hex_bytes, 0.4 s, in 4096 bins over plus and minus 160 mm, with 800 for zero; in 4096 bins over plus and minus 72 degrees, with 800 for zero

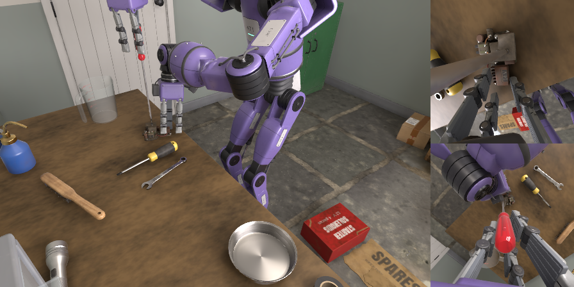R -240 296 888, 2 100 0, -34 1 -94, 18. L -160 585 881, -6 97 -23, -28 21 94, 30. Camera 612, 0 60 80, 100 0 0

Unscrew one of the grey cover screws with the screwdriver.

83A7877FE7F17FBD7CFFF800800800800800800CF8
